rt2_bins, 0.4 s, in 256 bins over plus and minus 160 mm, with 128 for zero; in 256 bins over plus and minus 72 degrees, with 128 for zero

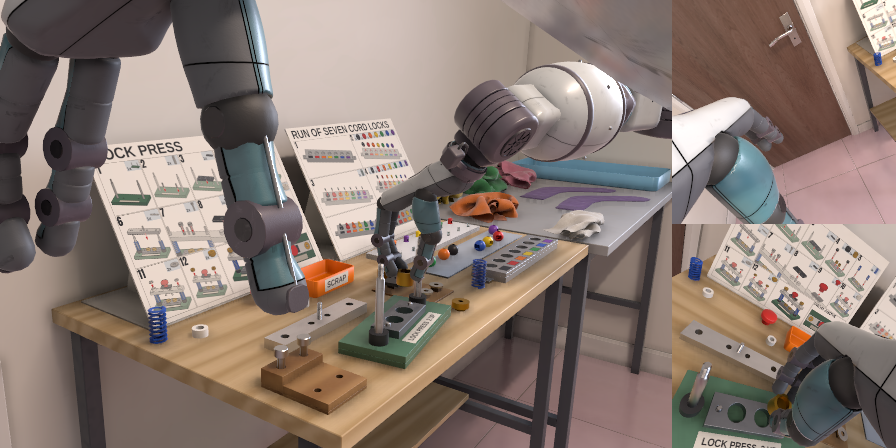R 711 -203 103, 0 0 -100, 97 -26 0, 18, tips 22 40 153, 34 78 154, 9 77 155. L 598 428 307, 0 0 -100, -100 0 0, 119, tips 22 14 152, 30 -130 154, 6 -130 154. Base. Camera 396 625 387, 45 -86 -24, -88 -47 2

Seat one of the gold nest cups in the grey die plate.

0 128 128 107 128 128 128 249 128 128 128 128 128 128 128 128 128 128 128 128 128 128 128 0 128 128 128 128 128 128 128 128 128 128 128 128
